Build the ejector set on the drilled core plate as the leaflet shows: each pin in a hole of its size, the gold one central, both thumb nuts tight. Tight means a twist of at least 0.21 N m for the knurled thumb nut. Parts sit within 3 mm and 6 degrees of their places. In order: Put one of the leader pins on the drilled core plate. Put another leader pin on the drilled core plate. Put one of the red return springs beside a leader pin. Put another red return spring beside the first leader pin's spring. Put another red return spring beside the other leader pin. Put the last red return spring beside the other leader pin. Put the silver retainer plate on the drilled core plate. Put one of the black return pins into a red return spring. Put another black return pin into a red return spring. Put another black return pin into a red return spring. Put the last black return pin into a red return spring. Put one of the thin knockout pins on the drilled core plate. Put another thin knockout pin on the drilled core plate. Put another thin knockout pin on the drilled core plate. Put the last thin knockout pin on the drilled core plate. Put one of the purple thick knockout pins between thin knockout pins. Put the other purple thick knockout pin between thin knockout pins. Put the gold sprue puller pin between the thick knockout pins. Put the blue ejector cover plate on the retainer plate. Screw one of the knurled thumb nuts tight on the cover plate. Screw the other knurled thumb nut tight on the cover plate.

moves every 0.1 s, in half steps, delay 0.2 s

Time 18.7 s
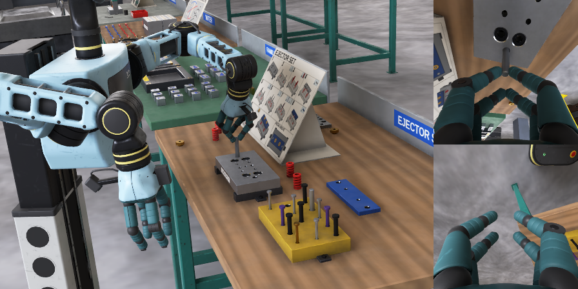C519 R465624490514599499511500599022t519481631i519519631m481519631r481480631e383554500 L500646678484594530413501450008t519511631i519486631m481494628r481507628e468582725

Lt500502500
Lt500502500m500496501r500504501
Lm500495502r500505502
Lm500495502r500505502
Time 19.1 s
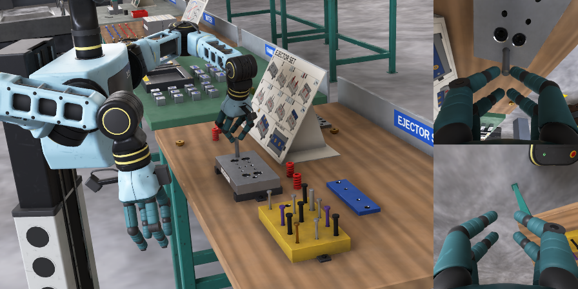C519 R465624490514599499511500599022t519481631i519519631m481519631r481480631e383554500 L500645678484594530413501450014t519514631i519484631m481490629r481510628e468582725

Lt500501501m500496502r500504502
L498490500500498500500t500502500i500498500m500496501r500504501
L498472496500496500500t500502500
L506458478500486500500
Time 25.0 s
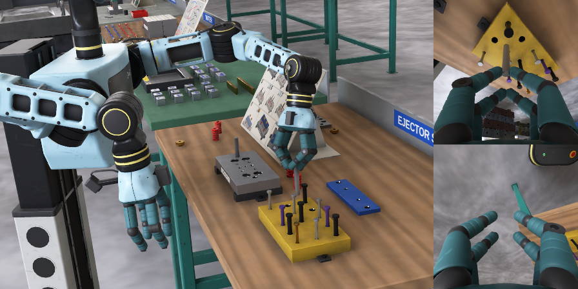C519 R465624490514599499510500599022t519481631i519519631m481519631r481480631e383554501 L527635595482594472582499443006t519511630i519489630m481495628r481507628e500575675

L414484640502522504500
L435486648502522504500
L454500642502520504500
L467514627502516502500
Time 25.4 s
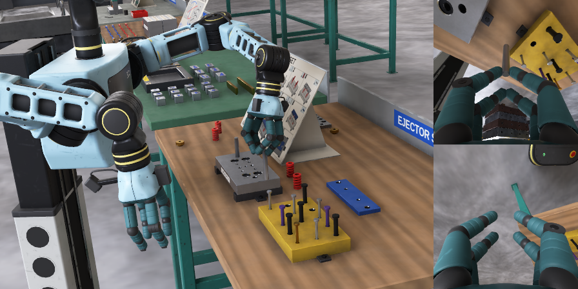C519 R464624490514599499510500599022t519481631i519519631m481519631r481480631e383554501 L514633614479594473576499435006t519511630i519489630m481495628r481507628e492573697

L479532590502512502500
L489542553502508502500e479514530
L494534523
L497520508
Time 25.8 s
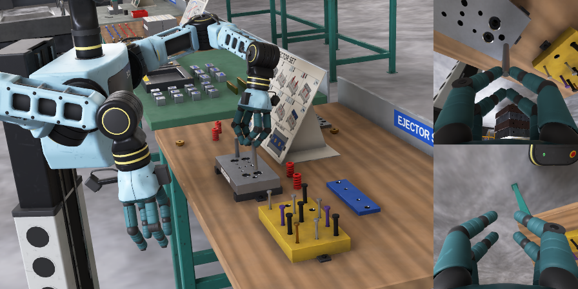C519 R464624490514599499511500599022t519481631i519519631m481519631r481480631e383554501 L510637632476594475571499429006t519511630i519489630m481495628r481507628e484576710

hold
hold
hold
L498500502
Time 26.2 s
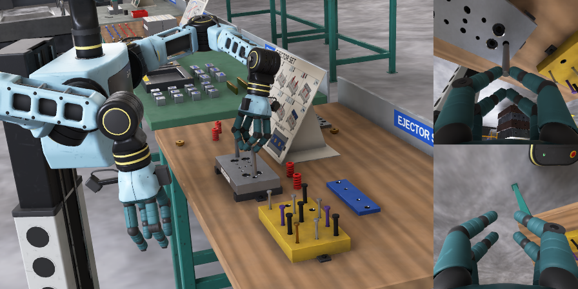C519 R464624490514599499510500599022t519481631i519519631m481519631r481480631e383553500 L510639632476594476570500429006t519511630i519489630m481495628r481507628e484577710

L498502502
L500506502502500500500
Li500515493
L498506502
L498504500
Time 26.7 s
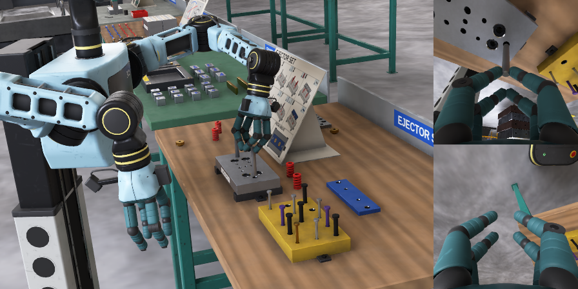C519 R465624490514599499511500599022t519481631i519519631m481519631r481480631e383553500 L510640632475594477570501429006t519511630i519489630m481495628r481507628e485577710

L498506500
L498506502
L498506502
L498508502
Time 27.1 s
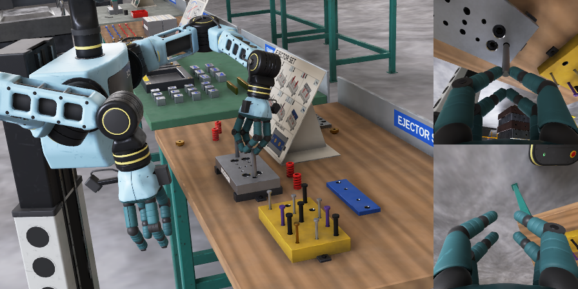C519 R465624490514599499511500599022t519481631i519519631m481519631r481480631e383553500 L510641632475594477570501429006t519511630i519489630m481495628r481507628e485577710

L498508502
L498510502
L498510500
L498512500
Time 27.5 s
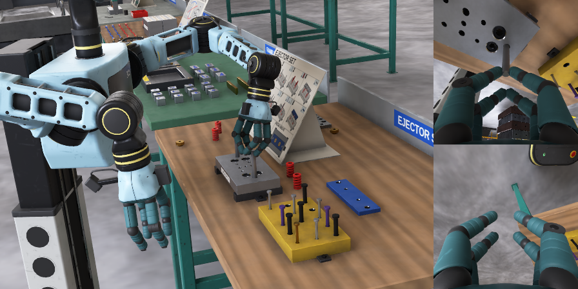C519 R465624490514599499511500599022t519481631i519519631m481519631r481480631e383553500 L510642632475594477570501429006t519511630i519489630m481495628r481507628e485578710

L500512500
L500510502
L500510502
L498508502
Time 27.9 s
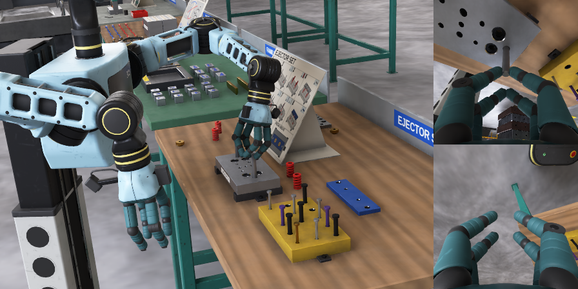C519 R465624490514599499511500599022t519481631i519519631m481519631r481480631e383553500 L510644632475594477570501429006t519511630i519489630m481495628r481507628e485579709

L498506502
hold
hold
hold
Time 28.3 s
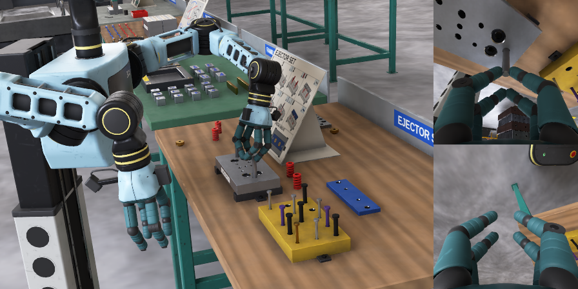C519 R465624490514599499511500599022t519481631i519519631m481519631r481480631e383553500 L510646632475594477570501429006t519511630i519489630m481495628r481507628e485579709

Lt500494498i500512495m500507497r500493497
Lt500498499i500504498m500502499r500498499
Lt500501500i500499500m500499500r500501500
Lt500503500i500497500m500497500r500503500
hold
